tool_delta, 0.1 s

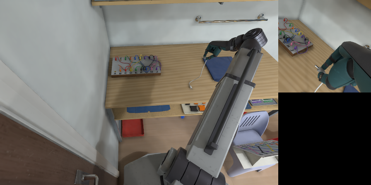R 396 489 625, -21 98 6, -36 -13 92, 0, tips 15 41 122, 16 63 122, 7 33 73, -8 29 66, -17 31 59. Base. Head -5 53. Camera 1606, 0 80 60, 100 0 0

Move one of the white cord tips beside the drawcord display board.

R504502483497514510500t500505498i501495499m500500499r500500498l501500501 B500500500
